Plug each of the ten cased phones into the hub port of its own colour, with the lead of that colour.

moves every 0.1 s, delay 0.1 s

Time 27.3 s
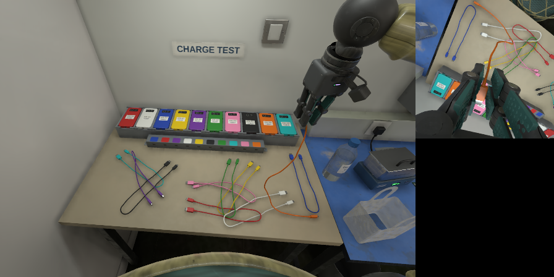C545 R565584356497599513402500481014e672550293

R490543533492504498500
R490544532492506499500
R491545529492507499500
R491546526493509499500e481497530
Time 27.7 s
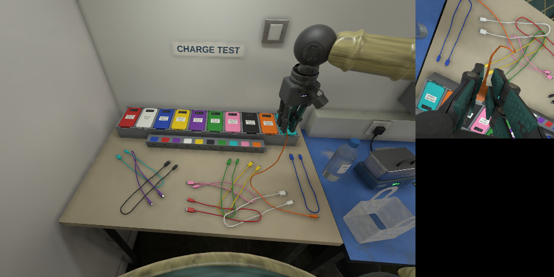C545 R561603370500600499401500487014e665545306

R491548523494510499500e482502529
R491550521495510500500e483504527
R491550519497510500500e484506525
R492551518499508500500e485509523
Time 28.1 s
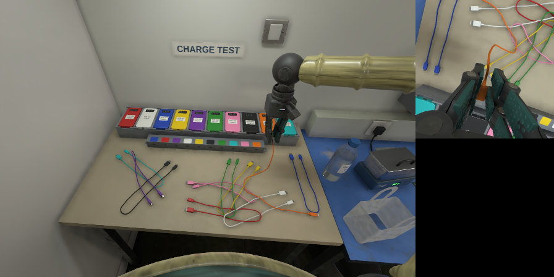C545 R557628380500599489400500503014e654546322

R493552516500505500500e487511521
R493552514e486512521
R495551512e486513520
R497549509501501501500e488515517
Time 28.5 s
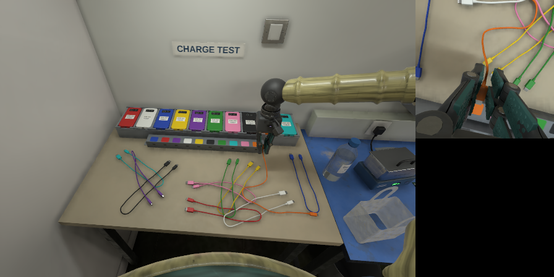C545 R554651386500599488400501507014e648551331

R498538505e493512511
R499525503e494509508
R499512504e496504505
R499503505e497501503
